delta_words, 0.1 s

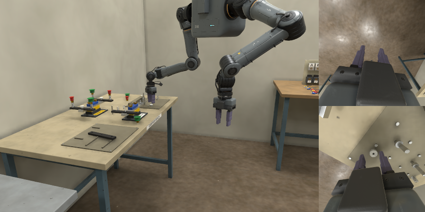R -78 500 1873, 0 100 -1, -55 1 83, 43. L 301 406 1089, 0 100 0, -77 0 64, 41. Base. Camera 544, -1 28 96, 100 3 0

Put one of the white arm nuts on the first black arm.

R left 1 down 2 away 5 tipaway 0 L right 0 B500500500
